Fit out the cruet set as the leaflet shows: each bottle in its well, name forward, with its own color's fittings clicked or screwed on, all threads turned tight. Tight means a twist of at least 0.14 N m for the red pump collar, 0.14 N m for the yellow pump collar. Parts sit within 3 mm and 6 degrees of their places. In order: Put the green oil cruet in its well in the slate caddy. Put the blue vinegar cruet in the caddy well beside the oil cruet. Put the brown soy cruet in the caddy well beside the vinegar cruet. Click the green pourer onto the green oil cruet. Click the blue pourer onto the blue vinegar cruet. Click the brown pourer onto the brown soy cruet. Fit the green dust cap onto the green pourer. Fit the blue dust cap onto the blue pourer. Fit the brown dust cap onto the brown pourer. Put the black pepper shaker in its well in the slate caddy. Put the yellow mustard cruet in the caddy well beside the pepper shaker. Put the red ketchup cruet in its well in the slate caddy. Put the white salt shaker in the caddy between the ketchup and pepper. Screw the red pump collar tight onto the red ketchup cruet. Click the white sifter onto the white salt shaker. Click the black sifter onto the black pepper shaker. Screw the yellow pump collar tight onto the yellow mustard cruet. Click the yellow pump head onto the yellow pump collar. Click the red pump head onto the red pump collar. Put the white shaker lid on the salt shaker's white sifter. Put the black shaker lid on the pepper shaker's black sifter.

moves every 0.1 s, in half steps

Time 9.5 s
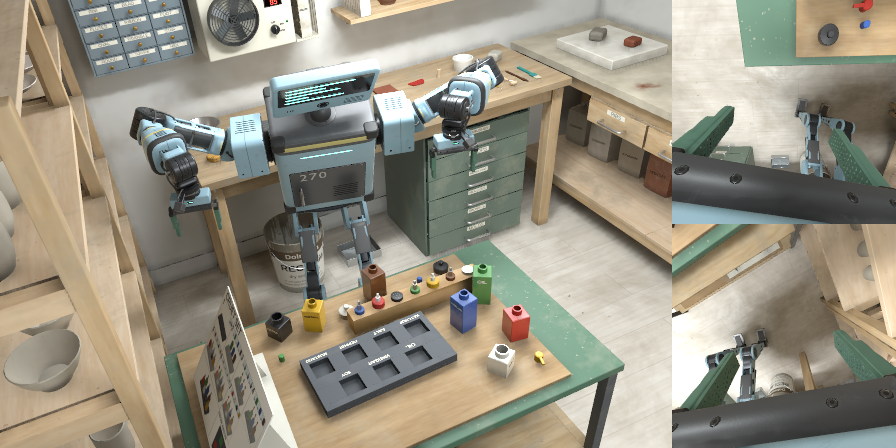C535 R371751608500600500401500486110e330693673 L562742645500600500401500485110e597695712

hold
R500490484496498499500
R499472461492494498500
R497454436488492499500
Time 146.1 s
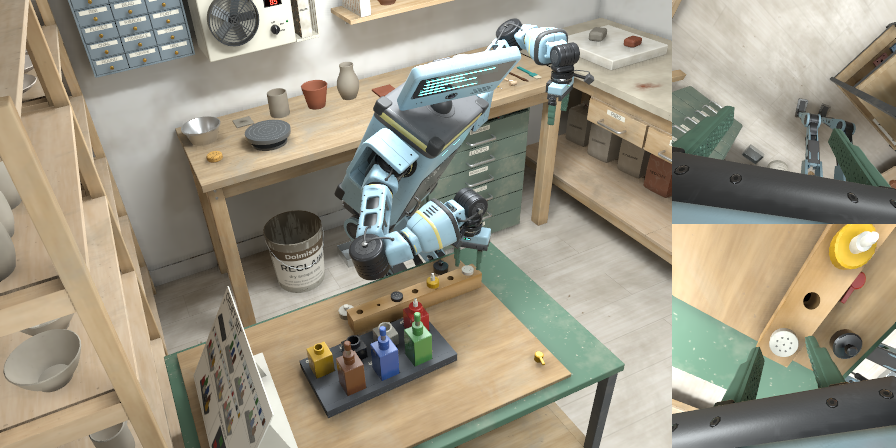C535 R565787588500600500407500537049e495751562 L662742722500600500441500420110e639694794

hold
hold
R498518499
R497534497500500500460
R499526498499500502460
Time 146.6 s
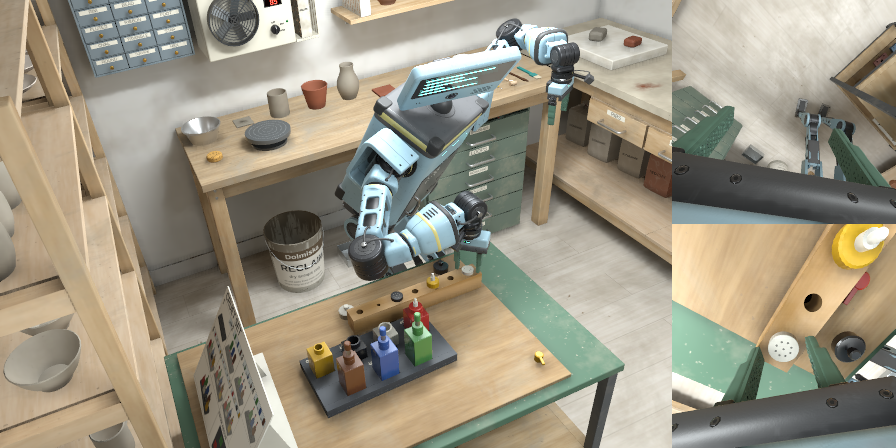C535 R564791588500600500407500537045e493752562 L662742722500600500441500420110e639694794

R500508500500500500460
R500500500500500500466
R498496499
R497476497
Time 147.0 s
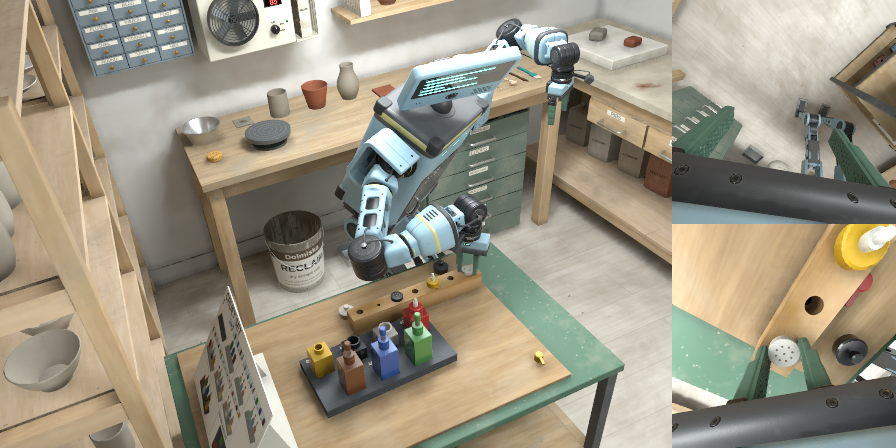C535 R564791588500600500407500537033e493752563 L662742722500600500441500420110e639694794

R490454491
R470444473
R448446454502498501500
R430448439
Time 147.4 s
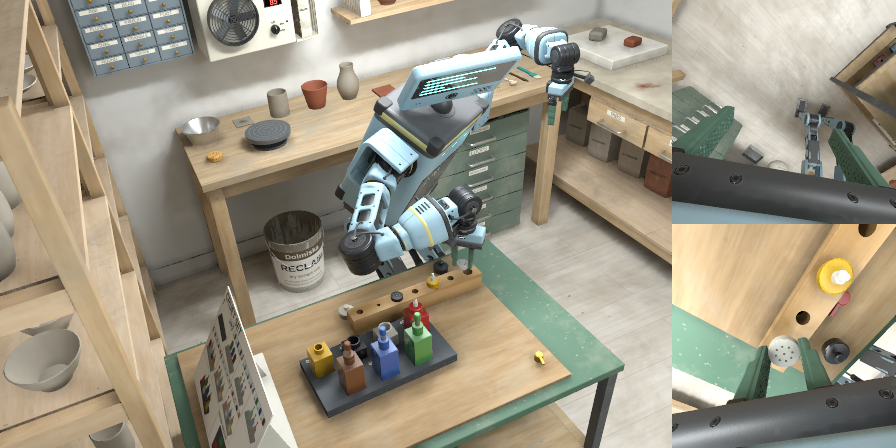C535 R558781583500600500407500536033e486745563 L662742722500600500441500420110e639694794

R422450430
R418454427500500500500
R417456425
R415460424500498500500
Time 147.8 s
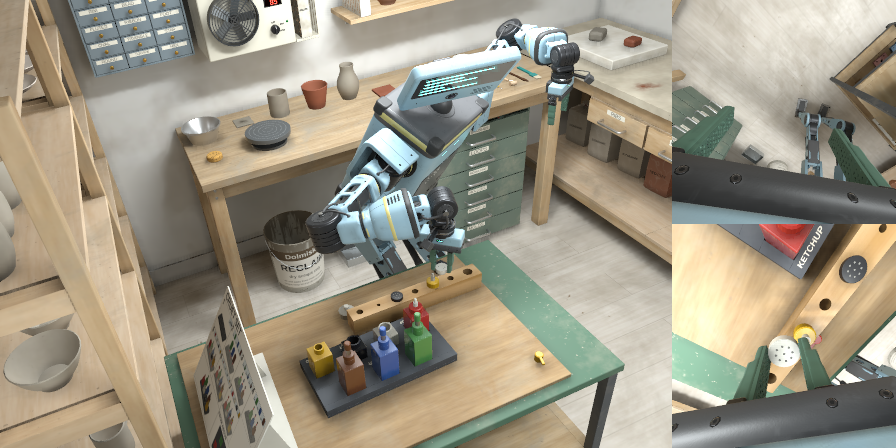C535 R541771567500600500407499536033e466731572 L662742722500600500441500420110e639694794

R415466426e434450552
R413478426e445464549
R412490421498498499500
R412508421
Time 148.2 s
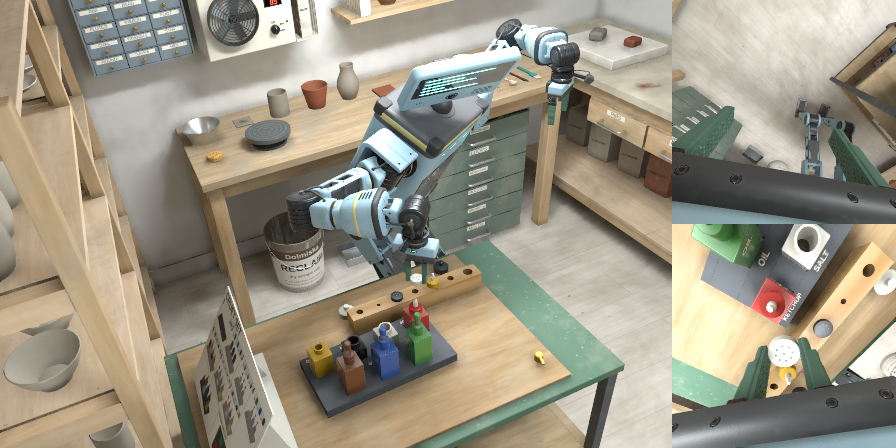C535 R522766550500600501406500535033e453722582 L662742722500600500441500420110e639695794

R415526426
R420544430
R428554436
R450556457
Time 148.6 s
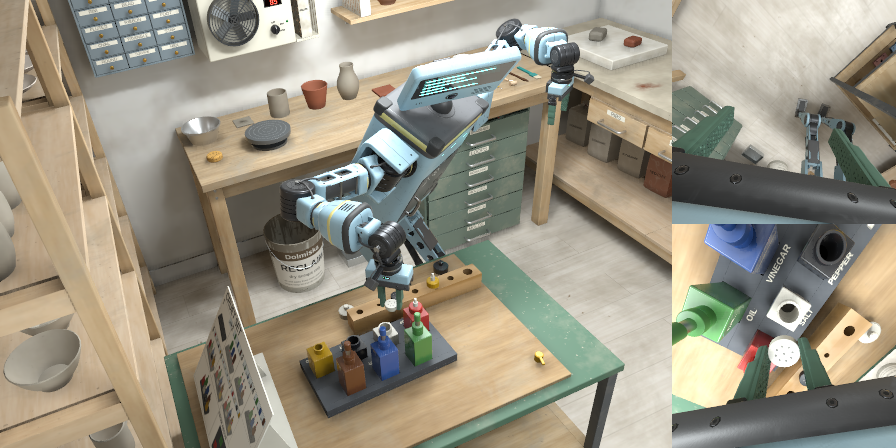C535 R505774535500600501406500535033e449718588 L662742722500600500441500420110e639695794

R473550478498498501500
R488530490
hold
hold
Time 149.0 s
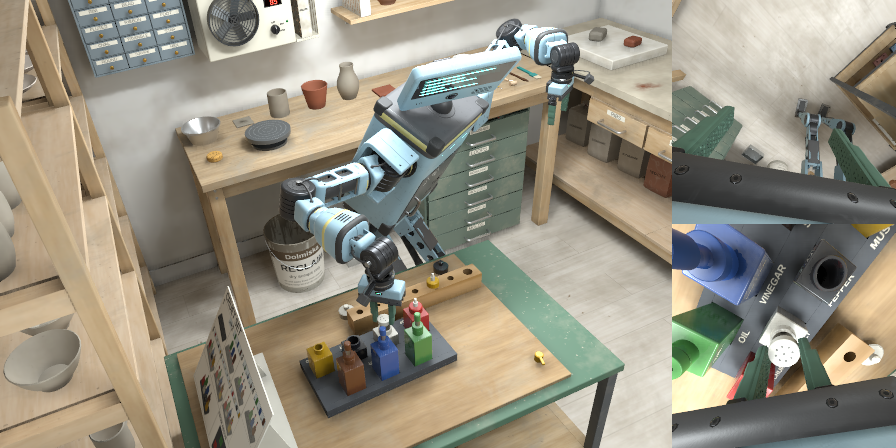C535 R501781532500600500406500534033e449718588 L662742722500600500441500420110e639695794

hold
hold
R502500501
R504500501
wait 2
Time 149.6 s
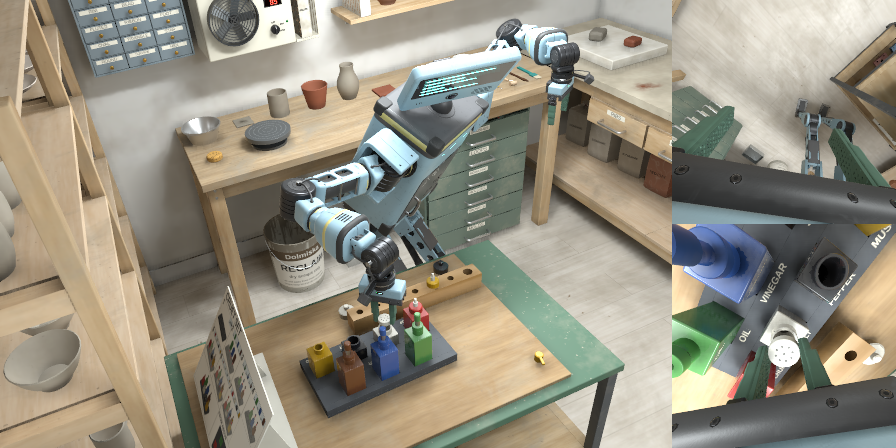C535 R502781532500600500406500534033e449718588 L662742721500600500441500420110e639694794

hold
R500508500
R498516499
R500518500
R500514500
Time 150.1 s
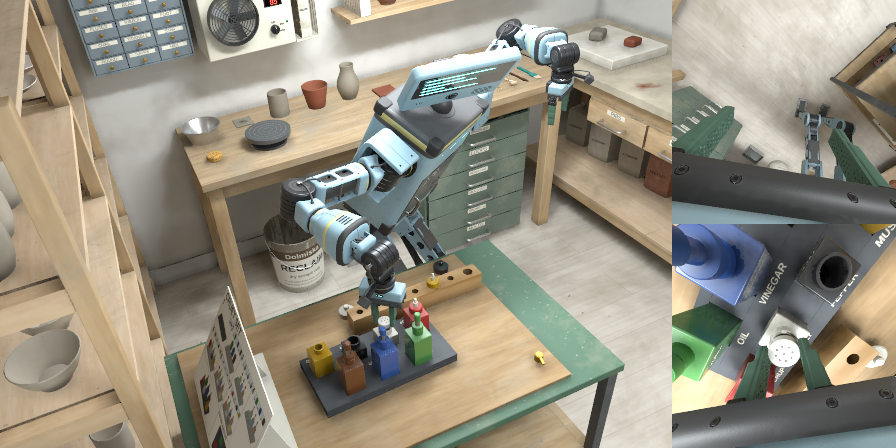C535 R502783532500600500406500534033e449718588 L662742721500600500441500420110e639694794

R500516500
R500520500
R500522500e501510496
R500522500
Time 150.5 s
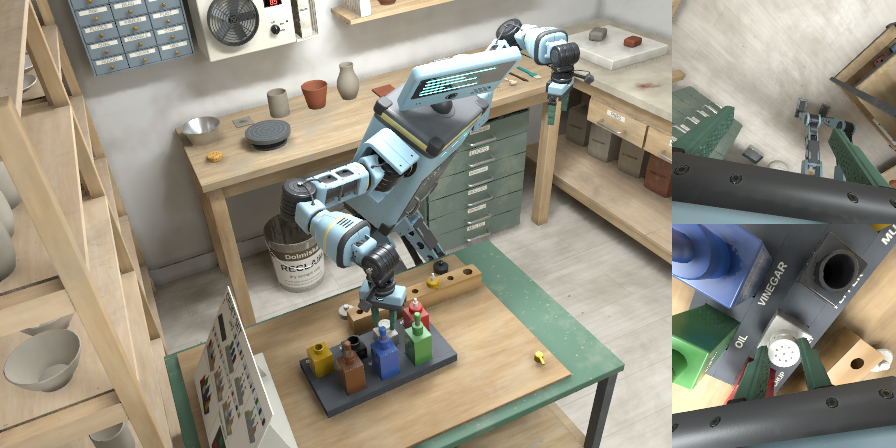C535 R502786532500600499406500534033e449719587 L662742722500600500441500420110e639694794

R500524500
hold
R500522500
hold
R500520500
R500514500
R500504500
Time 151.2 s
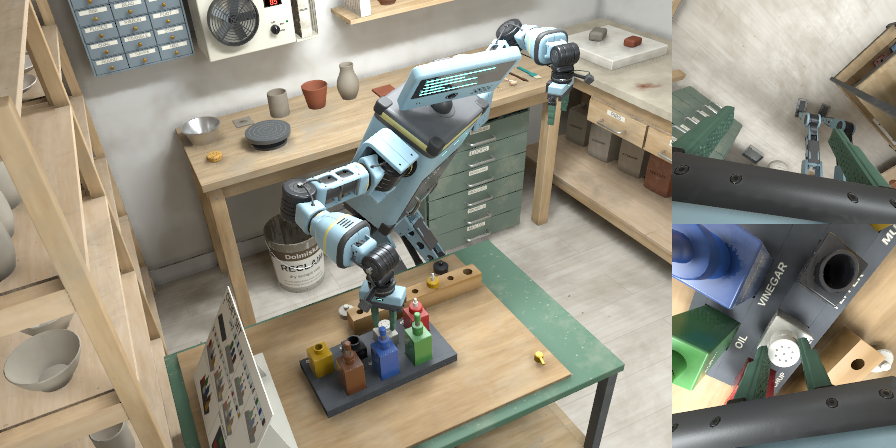C535 R502786532500600499406500534033e449719587 L662742722500600500441500420110e639695794

R500496500
R500490500
R500488500
hold
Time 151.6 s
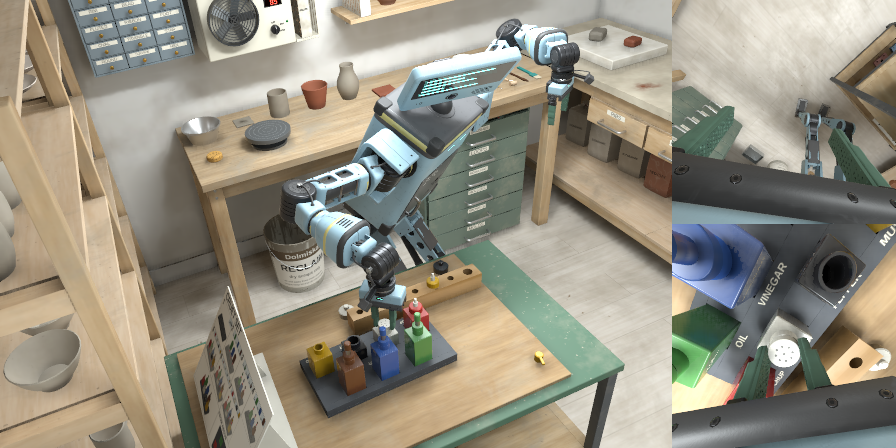C535 R502785532500600500406500534033e449719587 L662742721500600500441500420110e639695794

hold
hold
R500504500
R500508500500500500512
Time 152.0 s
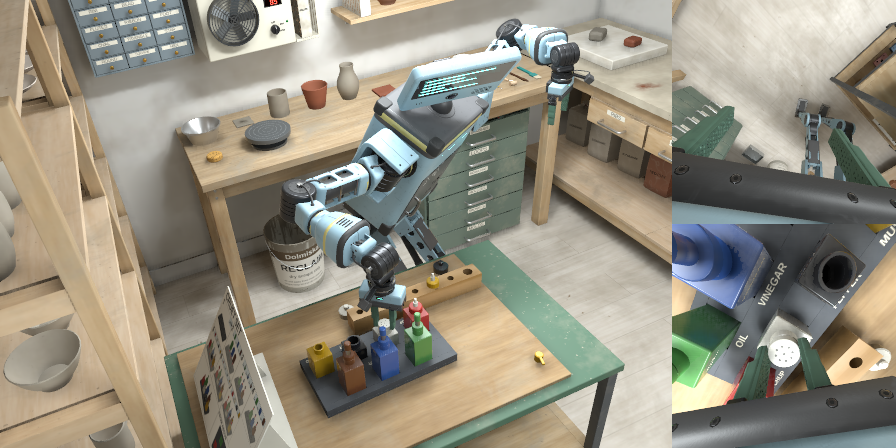C535 R502785532500600500406500534033e449719587 L662742721500600500441500420110e639694794

R502506501
hold
hold
R499496502502500501504
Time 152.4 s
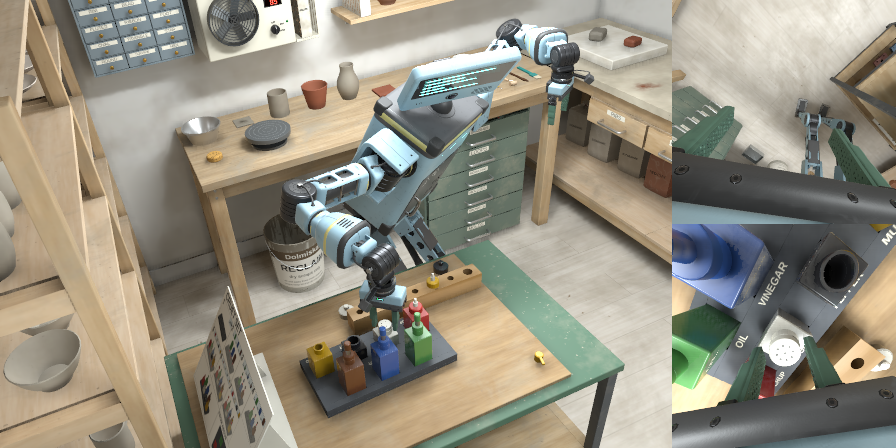C535 R502786532500600500406500534049e449719587 L662742721500600500441500420110e639694794

R503474513
R510452532501502498500
R520462570
R531488604500502500500e475482539
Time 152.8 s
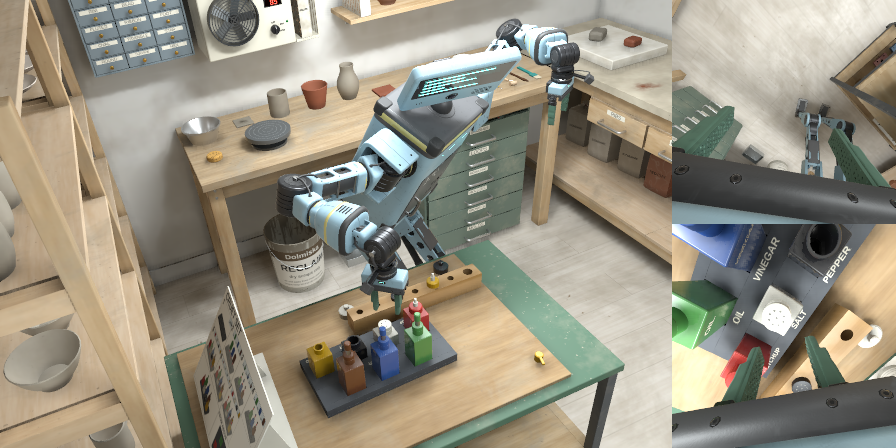C535 R505779543500600500406500535049e447716591 L662742721500600500441500420110e639694794

R536510616500504500500e478486535
R534524609500504500500e484488527
R524536584
R515540552
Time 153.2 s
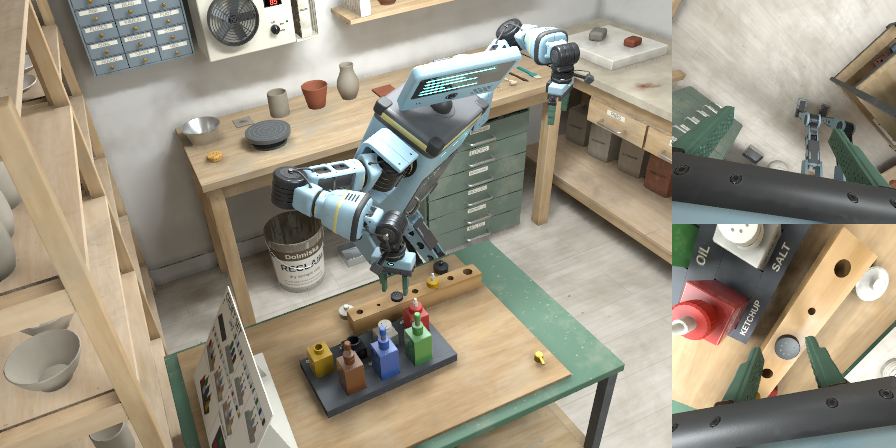C535 R511784564500600500407500537049e443713597 L662742722500600500441500420110e639694794

R508526523
R502510507
hold
hold
